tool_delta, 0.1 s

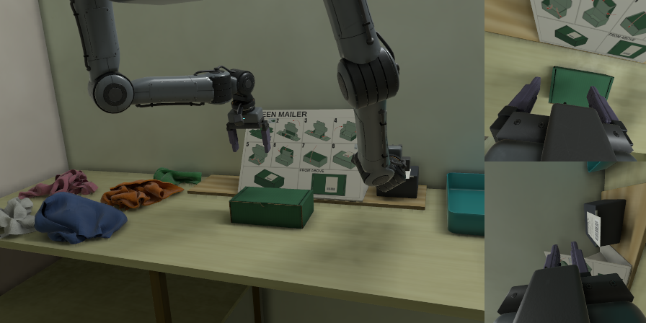R 412 353 1253, 39 3 92, -1 100 -3, 24. L 3 317 1336, 10 97 24, 92 0 -38, 94. Base. Camera 525, -2 26 97, 100 8 0

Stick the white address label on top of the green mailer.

R500516500 L496500516 B500500500
